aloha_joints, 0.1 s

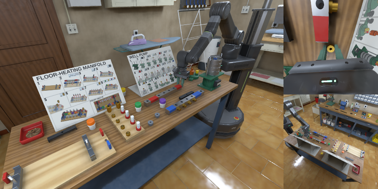R joints -26 67 61 0 52 -7, 655 222 792, 0 0 -100, 54 -84 0, 25. Torso joints 486. Base. Camera 1131 1086 1297, -16 -84 -52, -98 21 -4
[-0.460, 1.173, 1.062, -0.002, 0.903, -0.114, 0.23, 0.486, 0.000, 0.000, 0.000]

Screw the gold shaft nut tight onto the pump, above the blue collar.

[-0.462, 1.149, 1.071, -0.002, 0.918, -0.112, 0.00, 0.486, 0.000, 0.000, 0.000]
